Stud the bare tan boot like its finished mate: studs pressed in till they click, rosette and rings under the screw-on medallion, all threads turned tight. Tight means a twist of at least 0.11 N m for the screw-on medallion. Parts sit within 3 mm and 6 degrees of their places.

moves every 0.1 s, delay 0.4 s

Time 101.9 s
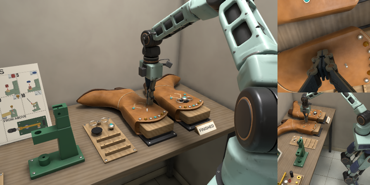C525 R511611470500600501549501413000e557502406

R474497482510484497500
R474499481510484497500
R474501482509484497500
R473501481509484497500e486488488
R474500481510484497500
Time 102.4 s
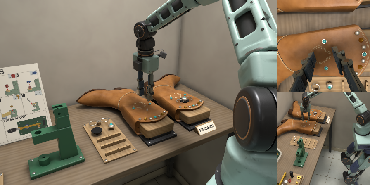C525 R504600466502599514567509426050e555490398

R474501481510484498500
R474501481509484498500
R475501482509484497500
R475501482510484497500
R474501481510484498500
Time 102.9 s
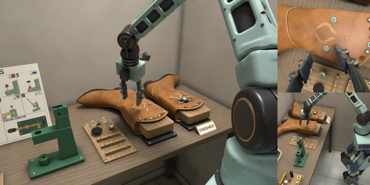C525 R490600456501594533587516453058e546482390

R474501481510484498500
R475501482510484497500e485499492
R475503483510484497500
R476507484509485497500
R478513486509484497500
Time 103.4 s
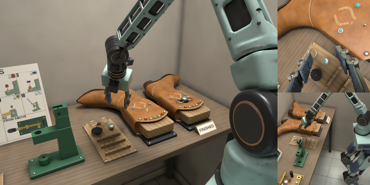C525 R476601446492587549597517485058e535477382

R480519488510484497500
R485524492510484498500
R489527497510484498500
R495527500510483497500
R498524501509484498500
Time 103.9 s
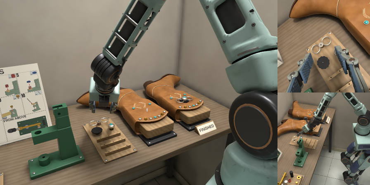C525 R462604437481578560598511517058e527479381

R499514500506490499500
hold
R500500500
hold
R500502501
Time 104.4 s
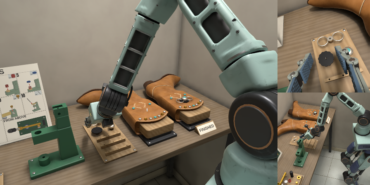C525 R457618435465568565589501546058e522492392

R498509504
R496516508
R497515506
R499509502
hold
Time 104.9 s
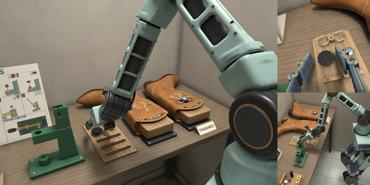C525 R457619435464567565587500549058e521493393

hold
R500500500500500500480
hold
hold
hold
